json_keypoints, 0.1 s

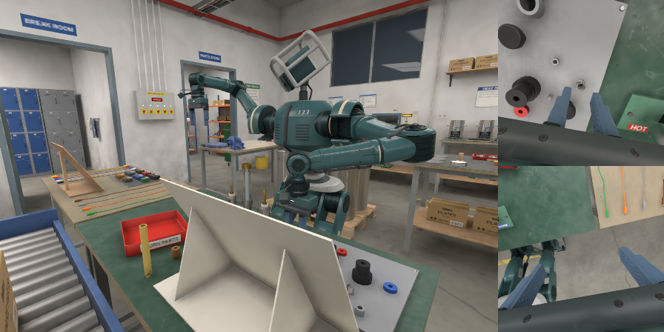R 285 -437 363, 0 0 -100, 0 -100 0, 110. L 437 239 60, 0 -1 -100, 0 -100 1, 30. Base. Camera 984 591 395, -70 -68 -20, -70 72 -2
{"right": {"points": [285.2, -436.9, 482.8, 285.3, -371.8, 362.8, 285.3, -501.8, 362.8]}, "left": {"points": [436.9, 240.0, 180.2, 436.9, 214.2, 60.4, 436.9, 264.0, 60.0]}, "base": [0.0, 0.0, 0.000]}

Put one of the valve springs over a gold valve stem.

{"right": {"points": [285.3, -436.8, 482.7, 285.3, -371.8, 362.7, 285.3, -501.8, 362.7]}, "left": {"points": [436.0, 240.5, 163.2, 436.3, 215.0, 43.3, 436.3, 264.8, 43.1]}, "base": [-0.1, 0.2, 0.000]}
